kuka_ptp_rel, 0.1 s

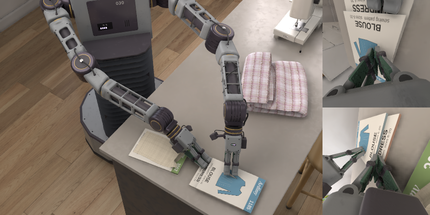R joints 74 -14 -81 33 -112 26 -87, 798 263 20, 60 60 -53, -37 -38 -85, 3. L joints 77 34 -72 47 77 -58 -94, 865 350 34, 52 -14 -84, -81 22 -54, 4. Torso joints 156. Camera 1659 25 1352, -66 7 -75, 16 99 -5

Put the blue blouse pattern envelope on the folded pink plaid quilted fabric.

R: GRIP(5.8)
L: GRIP(7.1)
